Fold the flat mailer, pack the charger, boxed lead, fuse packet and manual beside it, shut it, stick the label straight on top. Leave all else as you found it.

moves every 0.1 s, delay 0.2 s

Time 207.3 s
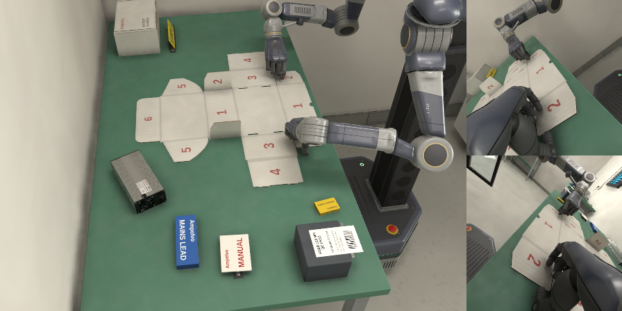C547 R537755591501599486512486402024t516520606i517575608m506543574r490540566l479539560e601726639 L548755503499599514513514402024t517481606i517426607m506456574r490460566l479461560e623715453

R501500499 L500500502t500500501
R501500497 L500501504
hold
hold
Rt500499501
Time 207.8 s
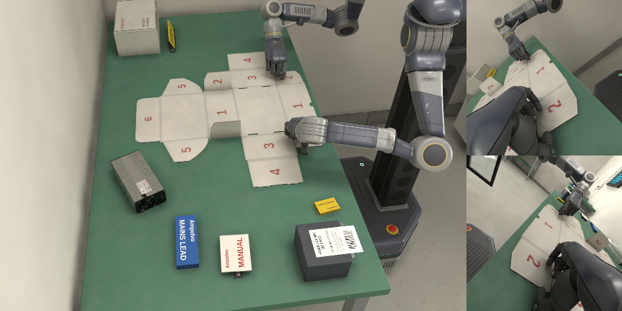C547 R537755591501599487512486402025t516519606i517575608m506543574r490540566l479539560e601726638 L548755504499599514513514402024t516481606i517426607m506456574r490460566l479461560e622715453

hold
R501500499 L501501501
R501501497 L501501504
R502500494 L500500506500501500500
R502497494501500500500 L500496506499501500500
R502494494503499500500t501502500 L501493506497500500500t500499499
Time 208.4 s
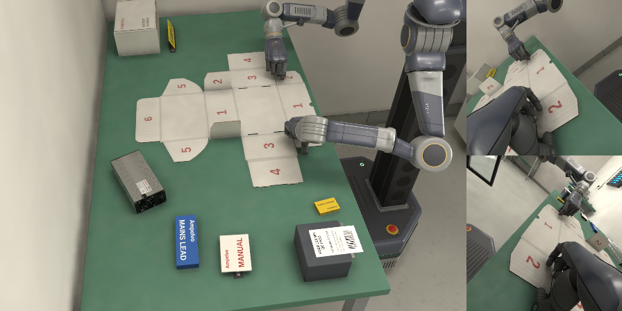C547 R537755590501599487512487402027t516517607i517575608m506543574r490540566l479539560e601727638 L548755504499599513513513402026t517482607i517426607m506456574r490460566l479461560e622715453

R502489494505499501500 L501489507495500499500
R502485493506500501500t500505498 L501486508493501499500t500497497
R503484491507500501500t500506497 L501484510492501499500t500496497
R503484488509500501500 L500483513492500499500t500495497
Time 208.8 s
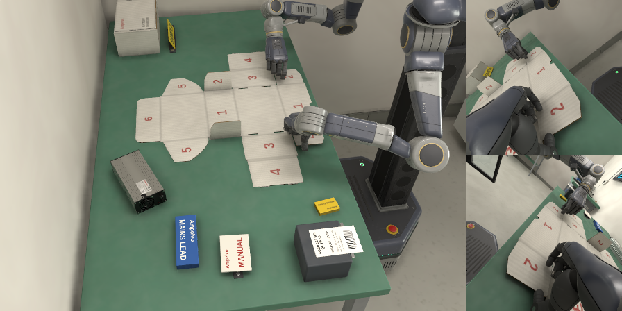C547 R537751589500600495512495401029t517515609i517575608m506543574r490540566l479539560e598726640 L547751505500600505513505401028t518484608i517426607m506456574r490460566l479461560e618713451

R503484485509499501500t500507496 L500484516491500499500
R504485482509499501500t500508496 L500485519491500499500t499494497
R504487479509500501500t500508496 L500488521491500499500
R505491478509500501500t501507496 L499491522491501499500t500494497
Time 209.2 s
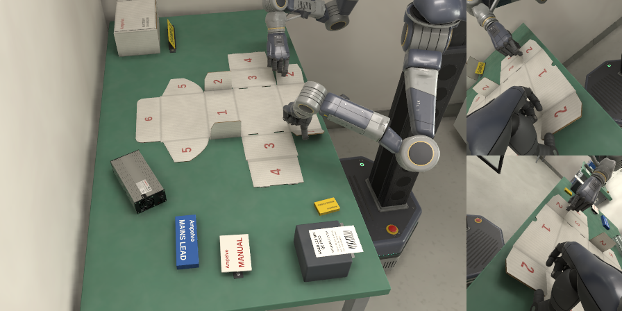C547 R537744585499600510512510401027t518517607i517575608m506543574r490540566l479539560e588722643 L547743509501599490513490401027t518483606i517426607m506456574r490460566l479461560e608709448

R505495477509499501500t501506497 L499495523491501498500
R504497479507499501500t502504498 L499497520493500498500
R502492496498500499500 L501492504502500500500t501499499
R500487515488500498500t502499501 L503486486512500502500t502500500e529503492
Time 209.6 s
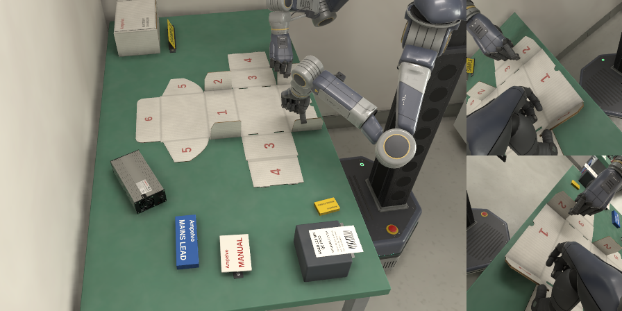C547 R538739577497597524512524404020t517524603i517575608m506543574r490540566l479539560e575719642 L546739517503597476512476404021t517477604i517426607m506456574r490460566l479461560e593704449

R499491525483500498500t500497503 L506490475517500502500t500503502e546508493
R499500527482500498500t498496503 L507501473518500502500t499504502e548513501
R498508526482500498500t497496502e534509497 L504509474518500502500t498503502
R496513524483500498500e528505500 L502513476517500502500
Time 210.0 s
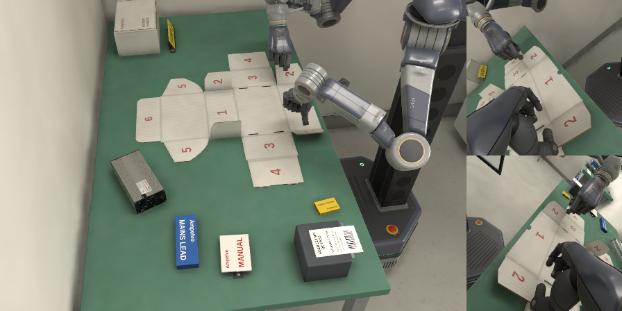C547 R538737585500600502513502401022t519522606i517575608m506543574r490540566l479539560e588722643 L548737509500600498512498401023t518479605i517426607m506456574r490460566l479461560e610708447

R497519518483500498500e523502500 L502519482517500502500
R499522511483500498500e519505494 L502522490516500502500
R501519502485500498500 L501519499514500502500
R502513493488500498500 L500513508513500502500
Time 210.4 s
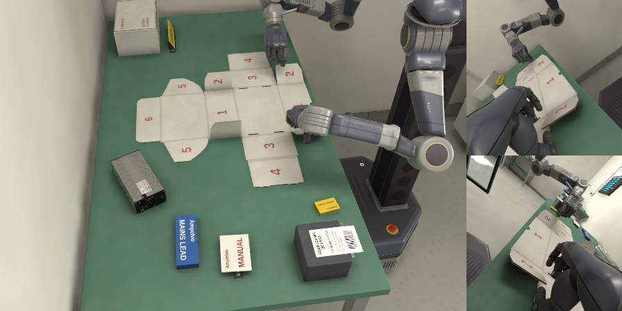C547 R537744592503597475512474404025t516519606i517575608m506543574r490540566l479539560e599725642 L548744502497597525512525404024t517480606i517426607m506456574r490460566l479461560e623715454

R504503481492500499500 L498503519509500501500
R504493473495500500500 L497493527504500500500
R505487469 L497487531
R505487469 L498487532
